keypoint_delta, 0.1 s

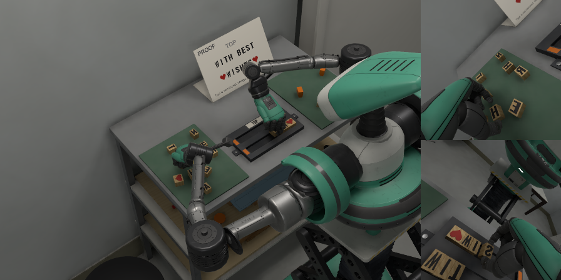R 149 1421 1303, 0 100 0, 60 0 -80, 13, tips 16 27 124, 16 65 125, 7 45 63, -10 43 56, -22 41 51. L -122 1425 1143, 0 100 0, 46 0 -89, 23, tips 15 -20 124, 15 -73 125, 6 -44 74, -10 -40 66, -22 -39 59. Base. Camera 2315, -3 75 66, 100 5 0

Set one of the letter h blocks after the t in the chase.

R501509500507500490492500511t501515496i502486495m500500500r500499500l501500500 L499509500498499505503499495t500496500i500504500m500500500r500500500l500500500 B500500500
